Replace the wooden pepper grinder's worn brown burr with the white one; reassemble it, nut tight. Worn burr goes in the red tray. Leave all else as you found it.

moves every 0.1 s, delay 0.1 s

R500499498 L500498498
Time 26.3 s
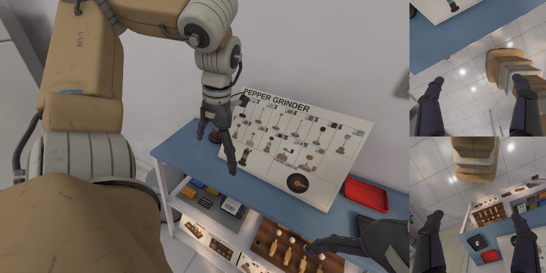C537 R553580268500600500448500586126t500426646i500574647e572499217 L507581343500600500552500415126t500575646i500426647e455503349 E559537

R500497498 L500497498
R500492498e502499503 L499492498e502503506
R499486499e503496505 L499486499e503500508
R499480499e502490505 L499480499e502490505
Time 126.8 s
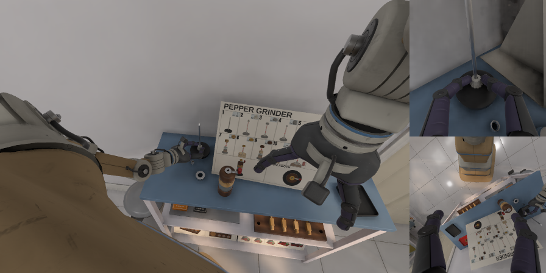C549 R540576285500600500425500566126t500426646i500574647e575500245 L496668380566543562569500427021t500517646i500480646e422594315 E541549

Li500496500
Li500500501
Li500502500
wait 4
L494493484t500512500i500487500
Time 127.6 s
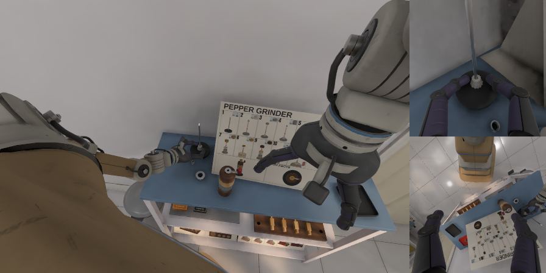C549 R540576285500600500425500566126t500426646i500574647e575500245 L496668380565543562569500427031t500524646i500477646e422594315 E541549

L487489468t500515500i500485500
L485489453500502500500
L487491446500503501500
L490497441499504501500e481495486
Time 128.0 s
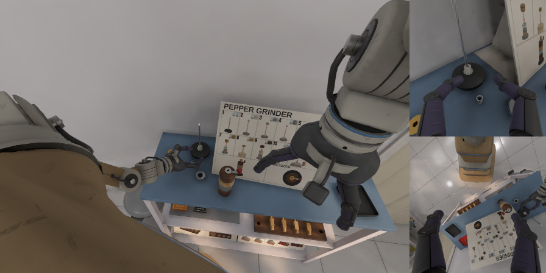C549 R540576285500600500425500566126t500426646i500574647e575500245 L491665366566544561568500426058t500538646i500464646e414591312 E541549

L493504442499505501500e489500484
L500511455500505500500e499507485
L506514470500504500500
L506510486
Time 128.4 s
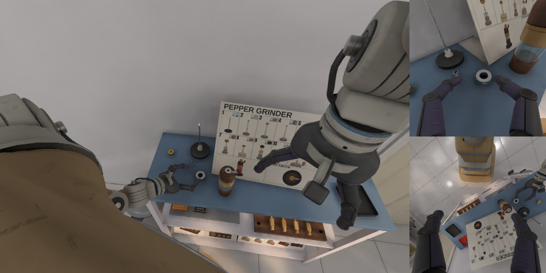C549 R540576286500600500425500566126t500426646i500574647e575500245 L490669345569546556563500422060t500539646i500462646e409592305 E541549

hold
hold
hold
L500498498
L501499499t500495500i500505500
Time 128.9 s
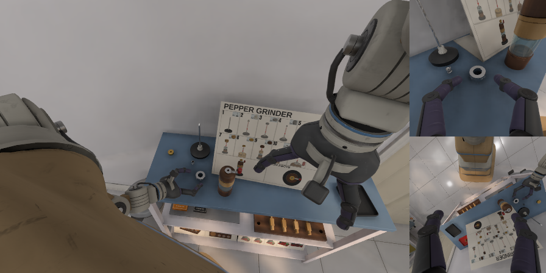C549 R540576286500600500425500566126t500426646i500574647e575500245 L490670344570546555562500422060t500539646i500462646e410593304 E541549

L505502503
L510504508500501500500t500495500
L513506510t500495500i500505500
L512506509t500495500i500505500
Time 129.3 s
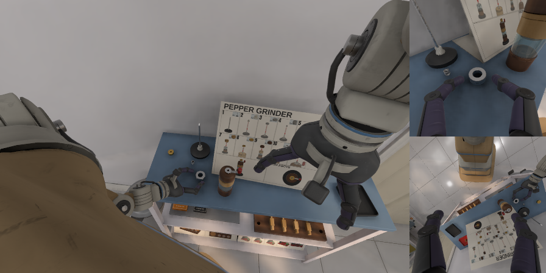C549 R540576286500600500425500566126t500426646i500574647e575500245 L493672346570546555562500421051t500534646i500466646e412594304 E541549

L508503505t500495500
Lt500495500i500505500
Lt500495500i500505500
Lt500495500i500505500
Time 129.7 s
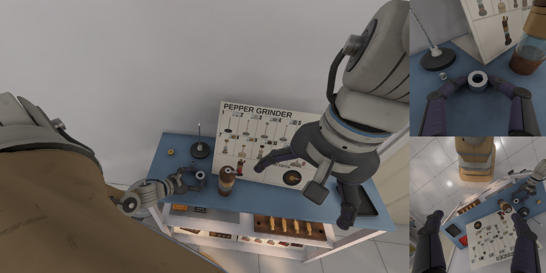C549 R540576286500600500425500566126t500426646i500574647e575500245 L496674348570546555561500421038t500527646i500472646e415596305 E541549

Lt500495500i500505500
Lt500501500i500505500
Lt500496499i500506499
Lt500492497i500512496
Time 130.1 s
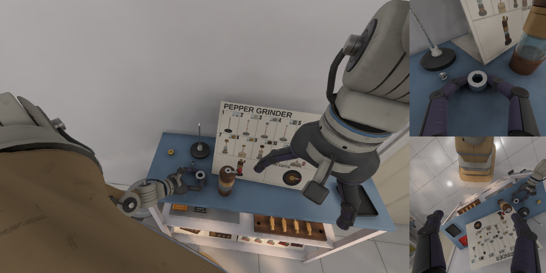C549 R540576286500600500425500566126t500426646i500574647e575500245 L496674348570546555561500421034t500526646i500475647e415596305 E541549

Lt500486496i500517494
hold
L500496499t500487496i500517494
L500482503500499500500
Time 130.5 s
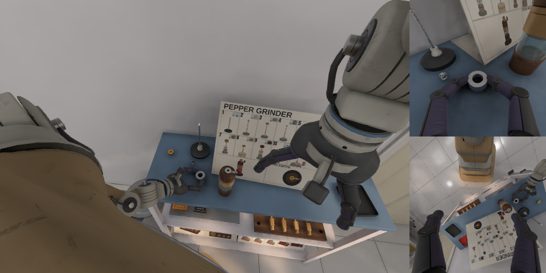C549 R540576286500600500425500566126t500426646i500574647e575500245 L496673348570546555561500421031t500524646i500476646e415596305 E541549

L499466508
L498454514500498500500
L499449518500498500500
L500446523500498500500e484466527
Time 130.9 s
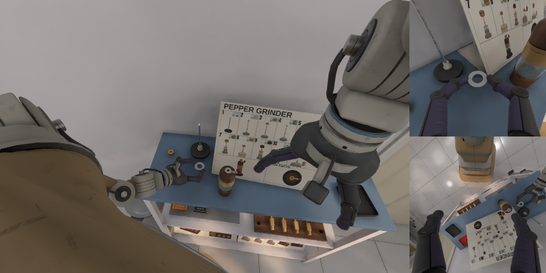C549 R540576286500600500425500566126t500426646i500574647e575500245 L495656354568547556564500423031t500524646i500476646e407586312 E541549

L500449524500498500500e488466527
L499448527
L499449529501498499500
L500453533501497499500
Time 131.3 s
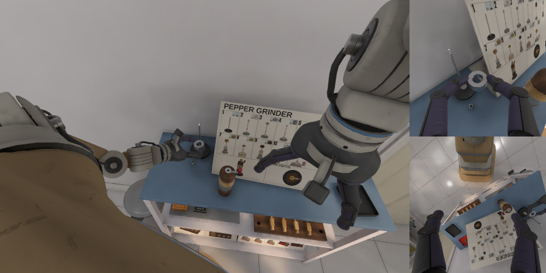C549 R540575285500600500425500566126t500426646i500574647e575500245 L495635365567547558566500425031t500524646i500476646e402570322 E541549

L501459535500497500500
L501475533500497500500
L501491527500497500500
L500498515
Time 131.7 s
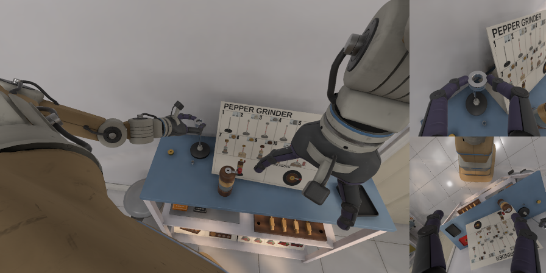C549 R540575285500600500425500566126t500426646i500574647e575500245 L495625378564547561569500427031t500524646i500476646e402563327 E541549

L499499504500499500500
hold
L500498498
hold
L501502498
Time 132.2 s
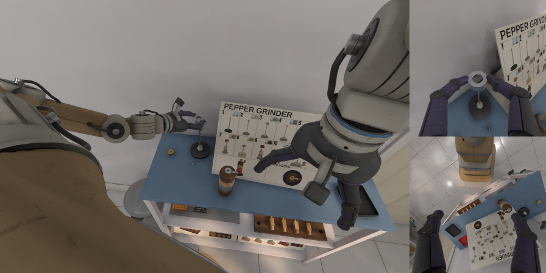C549 R540575285500600500425500566126t500426646i500574647e575500245 L495625381563547562570500428031t500524646i500476646e403563327 E541549

L501509498
L501522498
L500535498
L500543498
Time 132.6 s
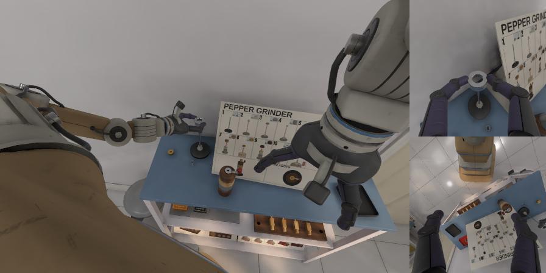C549 R540575285500600500425500566126t500426646i500574647e575500245 L495632381564547562570500428031t500524646i500476646e405571325 E541549

L500547498e519533490
L500549498
L500547498
L500543498
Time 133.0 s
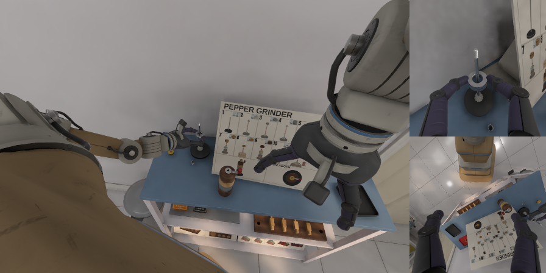C549 R540576285500600500425500566126t500426646i500574647e575500245 L495653381564546562570500428031t500524646i500476646e414585320 E541549

L500537498
L500525498
L499513498
L499504498
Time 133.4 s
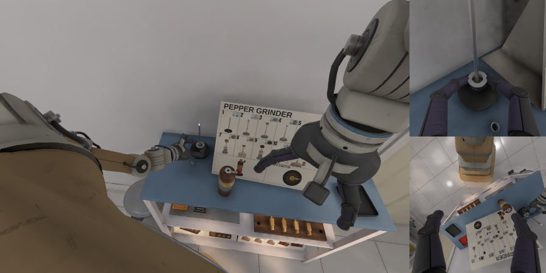C549 R540576285500600500425500566126t500426646i500574647e575500245 L495667381564546562570500428031t500524646i500476646e421593316 E541549

hold
L500498499
hold
hold
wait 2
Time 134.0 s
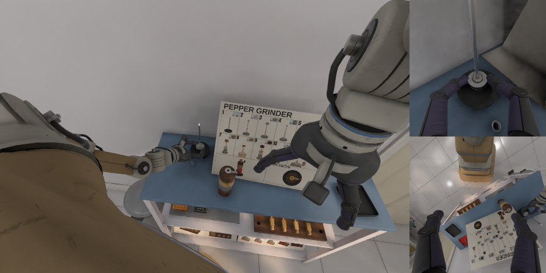C549 R540576285500600500425500566126t500426646i500574647e575500245 L495668381563547562570500428031t500524646i500476646e421593316 E541549

hold
L500498499t500494499i500509498
Lt500499500i500501500
L500498499t500502500i500498500
Lt500504500i500496500
Lt500508500i500492500
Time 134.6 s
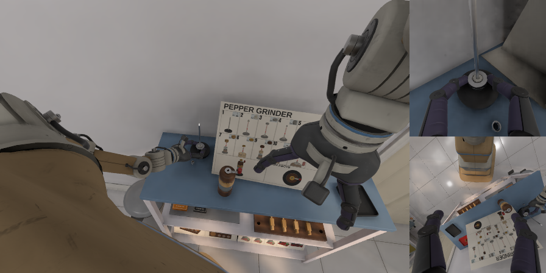C549 R540576285500600500425500566126t500426646i500574647e575500245 L495668381563547562570500428035t500526646i500474647e421593316 E541549

Lt500508500i500492500
Lt500505500i500495500
hold
hold
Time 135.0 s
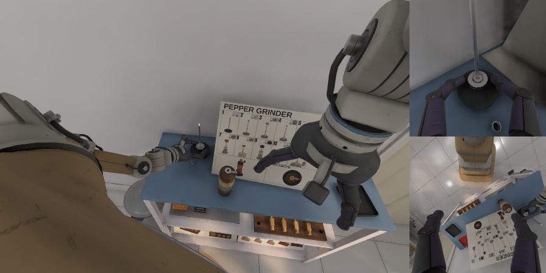C549 R540576285500600500425500566126t500426646i500574647e575500245 L495668381563547562570500428050t500533646i500467647e421593316 E541549

hold
L489492485501499500500t500495500i500505500
L478487469501498500500e472489492
L472491454501495500500t500495500i500505500e471491484
L474499449501494499500
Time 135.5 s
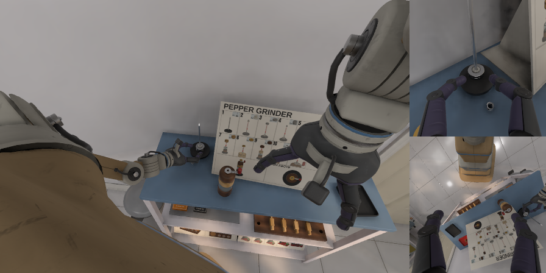C549 R540576285500600500425500566126t500426646i500574647e575500245 L488666370561547564572500431041t500529646i500471647e412590312 E541549

L483509459501493499500t500494499i500508498
L494514477501493499500t500498499i500503499
L500510489t500499500i500500501
Lt500502501i500497501
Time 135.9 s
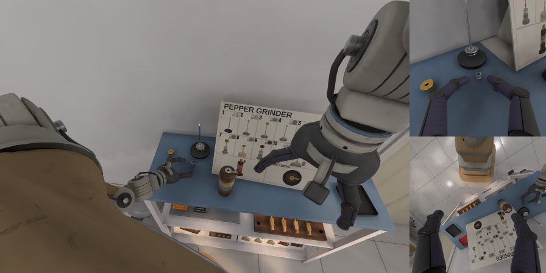C549 R540576286500600500425500566126t500426646i500574647e575500245 L483670359556546569578500437033t500525645i500476646e412594304 E541549

L500500498
Lt500501500
L500498499
hold
hold
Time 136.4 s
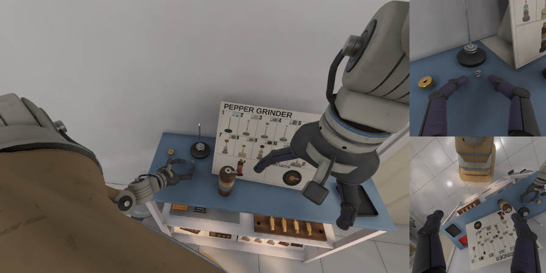C549 R540576286500600500425500566126t500426646i500574647e575500245 L483671359556546569578500437037t500527646i500473647e412594303 E541549

hold
L500498500
hold
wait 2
L504502504t500495500i500505500
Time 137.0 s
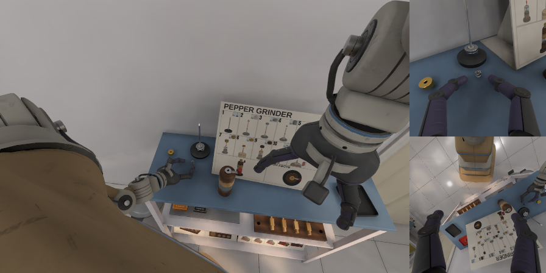C549 R540576286500600500425500566126t500426646i500574647e575500245 L483671360556545569578500437037t500527646i500473647e412594304 E541549

L509505509
L511506512i500505500
L510506511t500495500i500505500
L505503506i500505500
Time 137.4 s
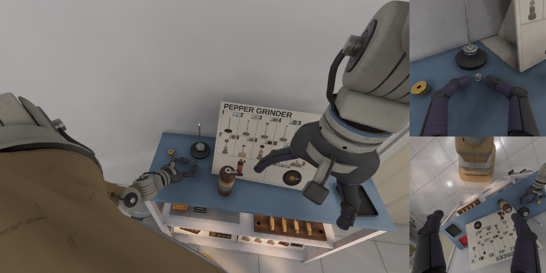C549 R540576286500600500425500566126t500426646i500574647e575500245 L487673364556545569578500437028t500522646i500478647e417597304 E541549

L502500501t500496500i500505500
Lt500495500i500505500
Li500505500
Lt500495500i500505500
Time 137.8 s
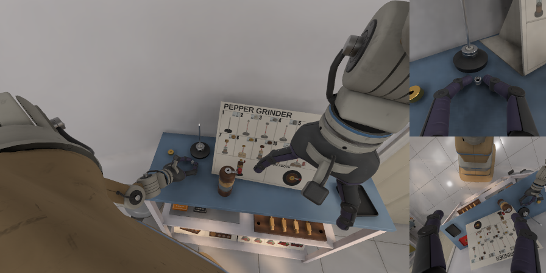C549 R540576286500600500425500566126t500426646i500574647e575500245 L488674365556545569578500437018t500518646i500483647e418597304 E541549

Lt500495500i500505500
Lt500495500i500505500
Lt500499500i500503499
Lt500496498i500508496
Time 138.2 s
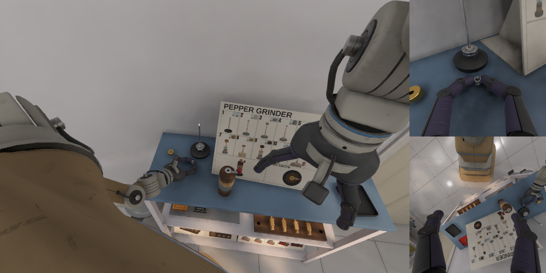C549 R540576286500600500425500566126t500426646i500574647e575500245 L488674365556545569578500437010t500513646i500487647e418597304 E541549

Lt500493496i500514493
L500496499t500490495i500514493
L500483499
L500468500i500513495
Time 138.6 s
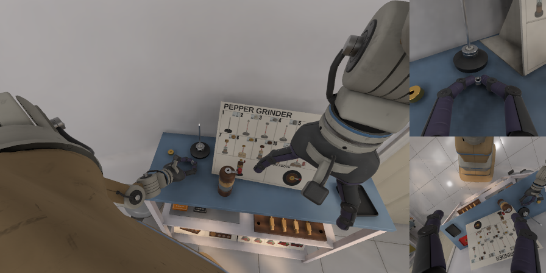C549 R540576286500600500425500566126t500426646i500574647e575500245 L488674365556546569578500437008t500513646i500489646e418597305 E541549

L501457502500501500500e477474520
L502450505500503500500
L503448507500503500500
L505449509500503500500
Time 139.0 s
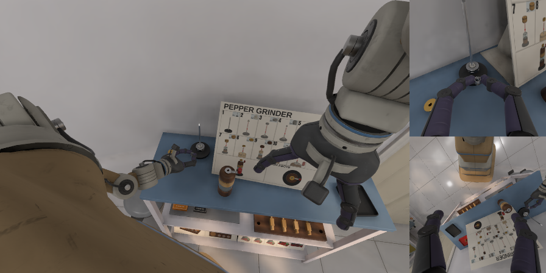C549 R540576286500600500425500566126t500426646i500574647e575500245 L488655367557546568577500436008t500512645i500488646e407584314 E541549

L506448512
L507450514501503499500
L509453517501504499500
L511457522500504500500
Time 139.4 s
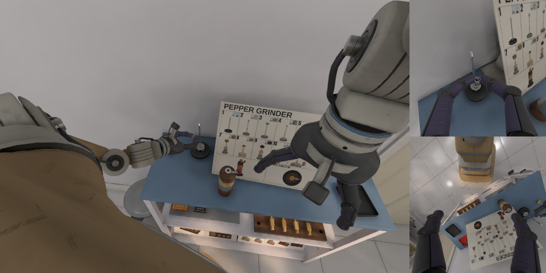C549 R540576285500600500425500566126t500426646i500574647e575500245 L491635372560546566574500433008t500512645i500488646e402570322 E541549

L512473522500504500500
L510489518500504500500
L506497510
hold
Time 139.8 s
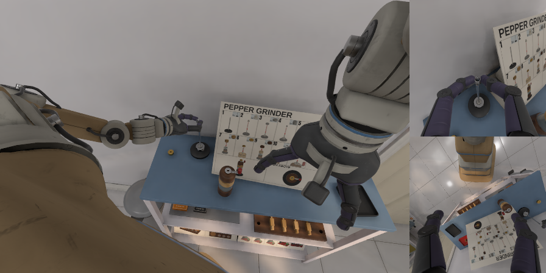C549 R540576285500600500425500566126t500426646i500574647e575500245 L495626381563546563571500429008t500512645i500488646e403565326 E541549

hold
hold
hold
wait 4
L501504498
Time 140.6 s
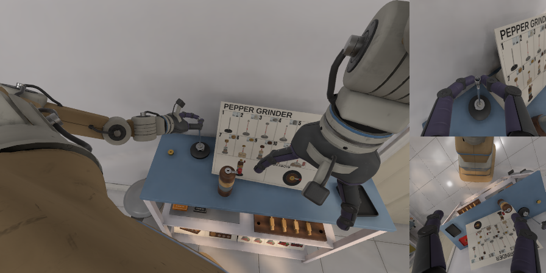C549 R540576285500600500425500566126t500426646i500574647e575500245 L495626381563546563570500429008t500512645i500488646e403565326 E541549

L501512498
L500528499
L500542499e514530492
L500551498
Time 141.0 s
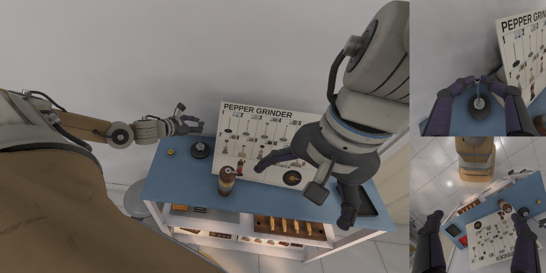C549 R540576285500600500425500566126t500426646i500574647e575500245 L496632381563546563570500429008t500512645i500488646e405570325 E541549

L500553498
L500552497
L500545498500500500500
L500531498
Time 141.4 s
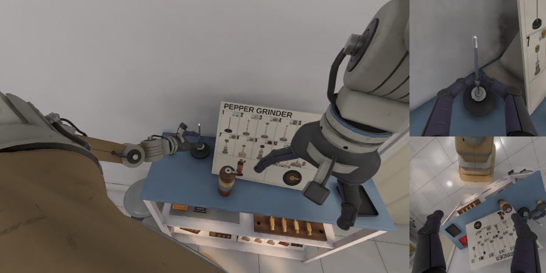C549 R540575285500600500425500566126t500426646i500574647e575500245 L496657381563546562570500429008t500512645i500488646e416588318 E541549

L500519498
L500507498
hold
hold
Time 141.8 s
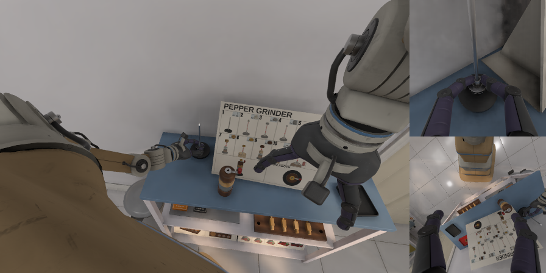C549 R540576285500600500425500566126t500426646i500574647e575500245 L496664381563546562570500429008t500512645i500488646e419591316 E541549

Lt500494498i500511496
Lt500498500i500504499
Lt500501500i500499500
Lt500503500i500497500
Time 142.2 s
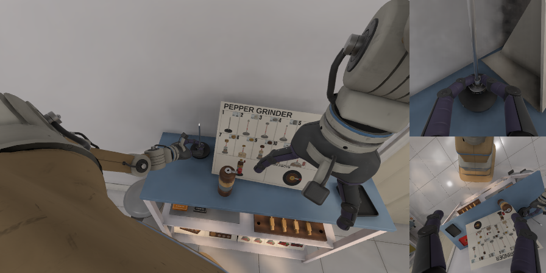C549 R540576285500600500425500566126t500426646i500574647e575500245 L496664381563546562570500429009t500513646i500487647e419591316 E541549

Lt500505499i500495499
Lt500508500i500492499
hold
Li500496501
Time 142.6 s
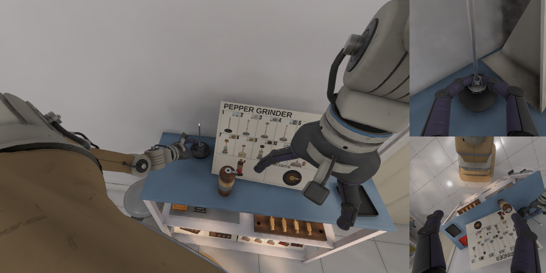C549 R540576285500600500425500566126t500426646i500574647e575500245 L496664381563546562570500429021t500519645i500481646e419591316 E541549

hold
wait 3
L499498500
hold
hold
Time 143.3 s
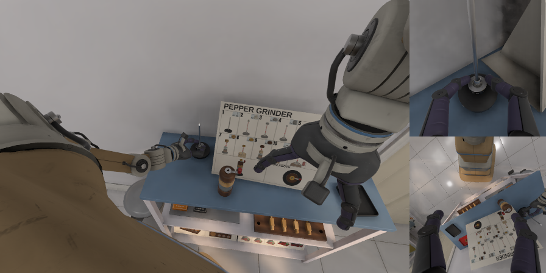C549 R540576285500600500425500566126t500426646i500574647e575500245 L495664381563546562570500429026t500521646i500479647e419591316 E541549

hold
L492497485502500499500t500512501i500488500
L485496469503500497500t500524501i500476500e484498488
L483496454504500496500t500526500i500474499
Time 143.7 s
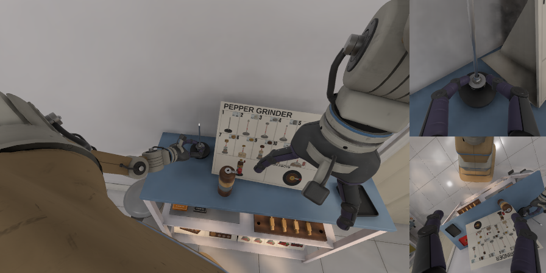C549 R540576285500600500425500566126t500426646i500574647e575500245 L492664376564544563570500429045t500532647i500470647e415591314 E541549

L487498444504500496500i500481499
L496500440504500496500
L506501439504500496500
L515502440504500496500
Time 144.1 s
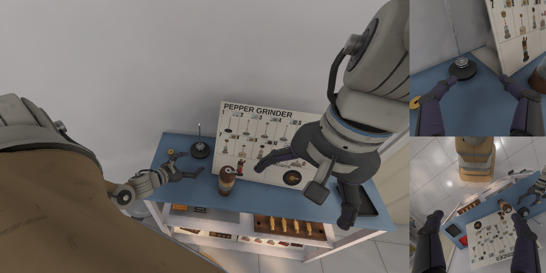C549 R540575286500600500425500566126t500426646i500574647e575500245 L490664353566537565570500429081t500549646i500452646e411594302 E541549

L523502443504500496500e517521466
L532503448505500496500e526523467
L538503454505500496500e532523467
L539504465504500496500e534520472
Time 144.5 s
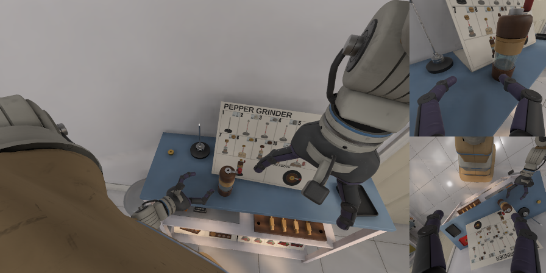C549 R540576286500600500425500566126t500426646i500574647e575500246 L502666332568530567570501429081t500549646i500451646e420603288 E541549

L535503477503500496500e533514480
L521501489e520507490
L508499495
hold
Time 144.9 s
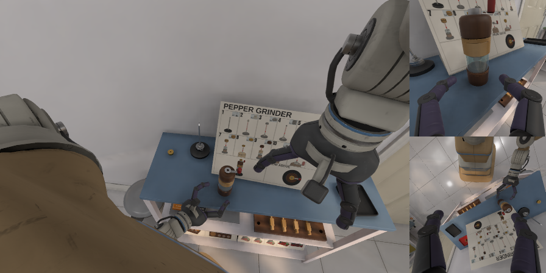C549 R540576286500600500425500566126t500426646i500574647e574500246 L511667326569526568570500429081t500549646i500451646e429607282 E541549

hold
hold
L500499499
L502500502t500494500i500506500
